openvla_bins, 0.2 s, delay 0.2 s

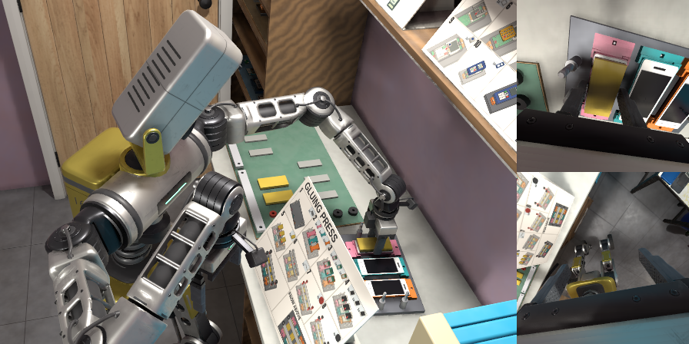R -71 192 977, -5 75 66, -48 56 -68, 110. L 329 200 1564, -6 75 66, 11 66 -74, 50. Base. Camera 1211, 5 -75 -66

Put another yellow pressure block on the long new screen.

128 128 128 128 128 128 255 129 114 116 128 128 128 125 128 128 128
